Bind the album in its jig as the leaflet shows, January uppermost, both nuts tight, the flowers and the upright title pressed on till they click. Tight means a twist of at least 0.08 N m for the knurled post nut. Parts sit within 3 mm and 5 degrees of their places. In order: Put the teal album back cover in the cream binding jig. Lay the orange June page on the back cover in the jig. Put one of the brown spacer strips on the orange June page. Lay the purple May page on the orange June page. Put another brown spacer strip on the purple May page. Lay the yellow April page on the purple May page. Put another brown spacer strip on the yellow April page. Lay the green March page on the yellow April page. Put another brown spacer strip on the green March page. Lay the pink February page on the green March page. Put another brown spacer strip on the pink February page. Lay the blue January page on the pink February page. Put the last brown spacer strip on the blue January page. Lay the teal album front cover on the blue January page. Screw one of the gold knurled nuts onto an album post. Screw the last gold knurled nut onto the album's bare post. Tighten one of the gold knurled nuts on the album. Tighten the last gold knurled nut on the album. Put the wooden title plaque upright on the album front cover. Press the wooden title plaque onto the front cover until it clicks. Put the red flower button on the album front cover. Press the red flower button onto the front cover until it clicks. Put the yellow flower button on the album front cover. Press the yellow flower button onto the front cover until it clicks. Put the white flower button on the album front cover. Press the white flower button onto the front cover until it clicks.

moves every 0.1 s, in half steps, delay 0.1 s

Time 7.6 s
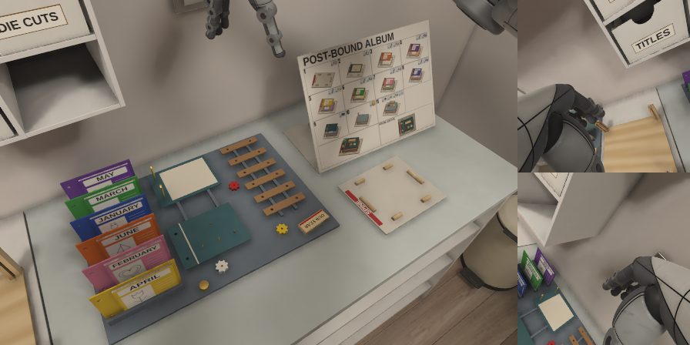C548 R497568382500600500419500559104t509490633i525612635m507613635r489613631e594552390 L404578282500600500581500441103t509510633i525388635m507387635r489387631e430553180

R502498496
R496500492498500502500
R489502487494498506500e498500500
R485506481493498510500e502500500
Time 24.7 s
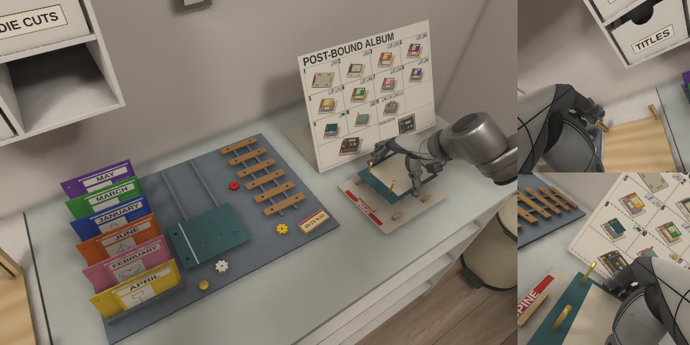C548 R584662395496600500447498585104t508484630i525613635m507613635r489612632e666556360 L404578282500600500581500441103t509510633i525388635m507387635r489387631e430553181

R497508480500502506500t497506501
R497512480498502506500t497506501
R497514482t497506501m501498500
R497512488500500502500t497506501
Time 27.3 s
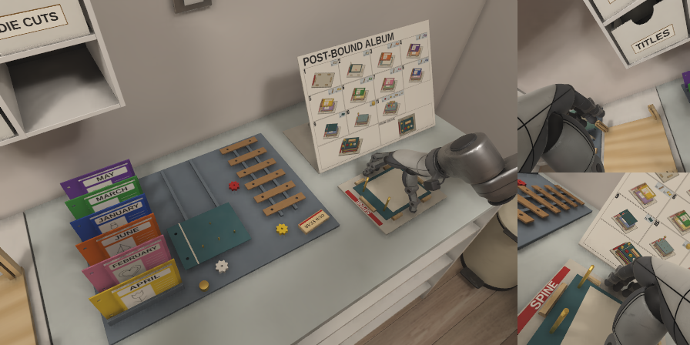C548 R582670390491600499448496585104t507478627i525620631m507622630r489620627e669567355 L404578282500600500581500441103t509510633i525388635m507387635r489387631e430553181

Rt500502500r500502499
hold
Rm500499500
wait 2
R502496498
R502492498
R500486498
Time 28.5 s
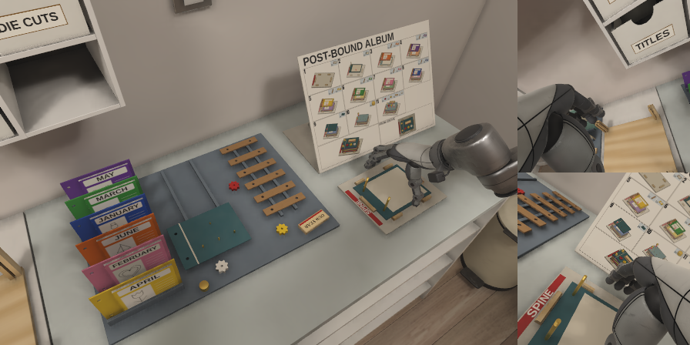C548 R583663391491600499448496585104t508480627i525622629m506623629r489623626e669561356 L404578282500600500581500441103t509510633i525388635m507387635r489387631e430553181

R500440496
R498456496
R500474498
R502488498
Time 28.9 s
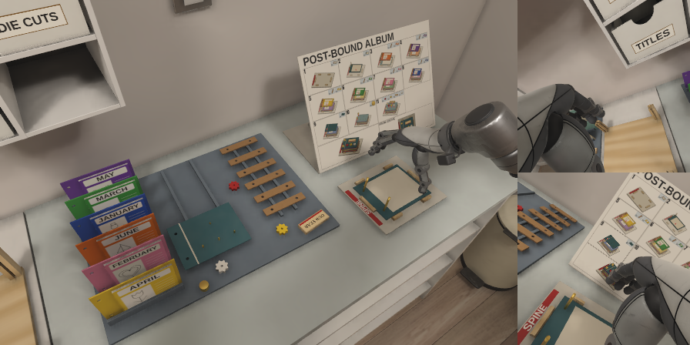C548 R582652390491600499448496585104t508480627i525622629m506623629r489623626e667546359 L404578282500600500581500441103t509510633i525388635m507387635r489387631e430553181

hold
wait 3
Rt500502502i500498502m500499501r500499500
Rt501506504i500494504m500495503r500497502
Rt501509505i500491505m500492505r500494504
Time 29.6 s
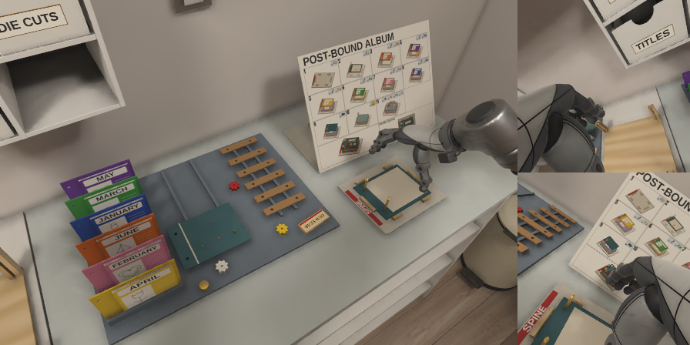C548 R582651390491600499448496585104t508480628i525622630m506622629r489623626e666544360 L404578282500600500581500441103t509510633i525388635m507387635r489387631e430553181

Rt501509505m500492505r500492505
Rt501505502r500493504
Rr500496502
Ri500499500
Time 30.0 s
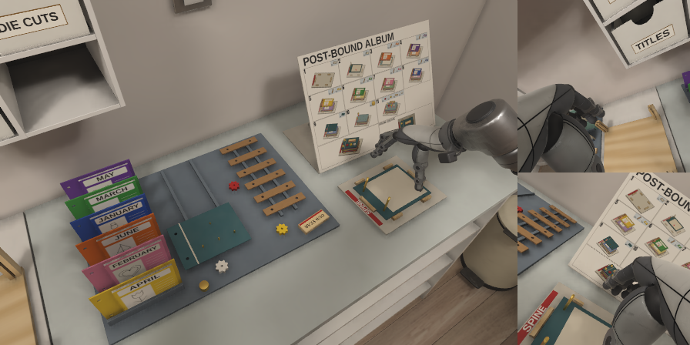C548 R582651390491600499448496585104t509490633i525613635m506614635r489615631e666544360 L404578282500600500581500441103t509510633i525388635m507387635r489387631e430553181

hold
R494496496t501505501i500495501m500496500r500496500
R480494493498498502500t501509501i500492501m500493500r500493500
R459492488496494504500t502511501i500490501m500490500r500491500
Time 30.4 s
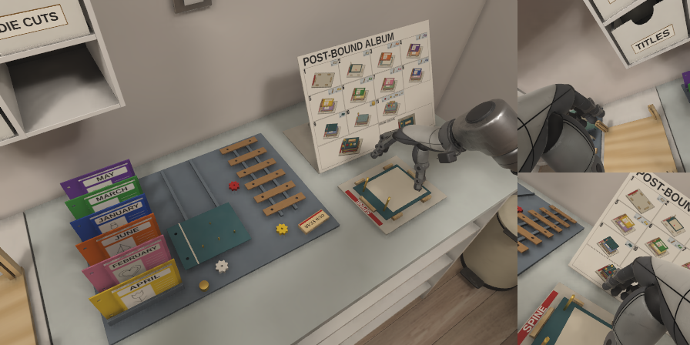C548 R582651390491600499448496585104t509492633i525611635m506612636r489612631e666545360 L404578282500600500581500441103t509510633i525388635m507387635r489387631e430553181

R437490485494492506500t502510500i500490500m500490500r500490500
R415486481494492506500t502510500i500490500m500490500r500490500
R397482476492490508500t502510500i500490500m500490500r500489500
R388482474491488511500t502510500i500490500m500489500r500489500
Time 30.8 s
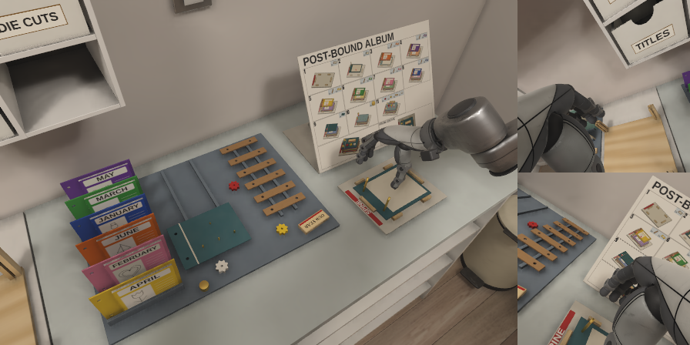C548 R568649387487599495444497582076t511506634i525597636m506599635r489599631e662550364 L404578282500600500581500441103t509510633i525388635m507387635r489387631e430553181

R384482472491488511500t502510500i500490500m500489500r500489500
R386482472491488511500t502510500i500490500m500489500r500490500e442566533
R384482472491490513500t501509500i500489500m500490500r500490500e436566532
R386484472489494517500t501509500i500489500m500490500r500490500
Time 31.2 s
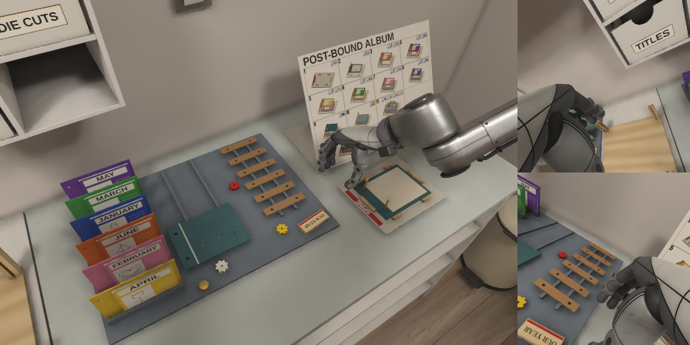C548 R543646381481597486436499577049t513518634i525584636m506585636r489585631e651565371 L404578282500600500581500441103t509510633i525388635m507387635r489387631e430553181

R388488472489496521500t501509500i500494500m500489500r500489500
R388492470487500525500t500503500i500494500m500494500r500495500
R390494468486506529500t500503500m500496500r500496500
R390498468484508533500i500497499m500499499
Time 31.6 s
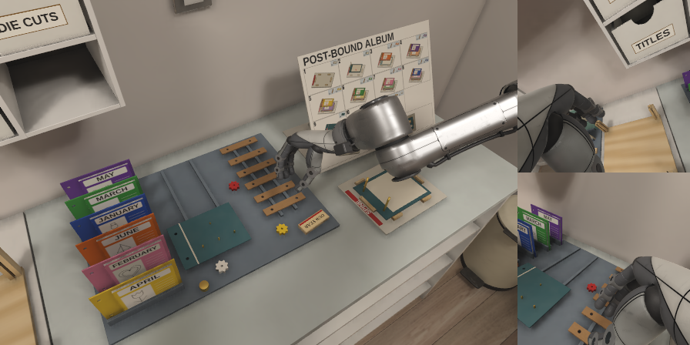C548 R517644375468592476434497575028t515528634i525573636m506572636r489573631e637582374 L404578282500600500581500441103t509510633i525388635m507387635r489387631e430553181

R392500468484510533500t500507499i499496499m500497499e432608468
R392498468484510533500t500502500i500501500m501500500
R390500468484510533500i500501500
R394502468484510533500m500501500
